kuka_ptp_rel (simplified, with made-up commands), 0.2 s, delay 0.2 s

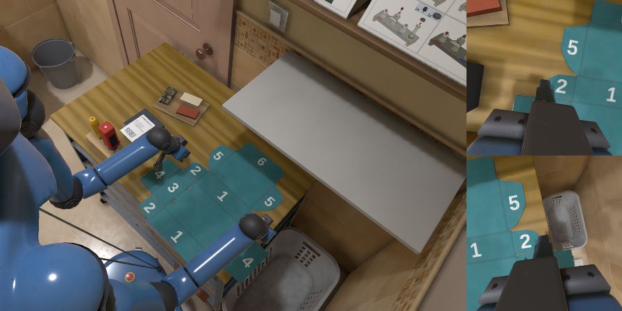R joints -10 10 86 3 -71 -6, 588 -114 67, 42 12 -90, 27 -96 0, 0. L joints 8 -8 107 -3 -73 8, 477 283 66, 42 12 -90, 27 -96 0, 0. Torso joints 795. Base. Camera 212 -401 1241, 31 43 -85, 87 -49 7

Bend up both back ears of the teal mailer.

R: PTP_REL {A1 -0.01, A2 -0.02, A3 -0.71, A4 0.01, A5 0.73, A6 -0.03}
R: GRIP(0.5)
L: PTP_REL {A1 0.01, A2 -0.05, A3 -0.70, A4 -0.01, A5 0.74, A6 0.04}
L: GRIP(0.5)
SET_torso({t1 4.2})
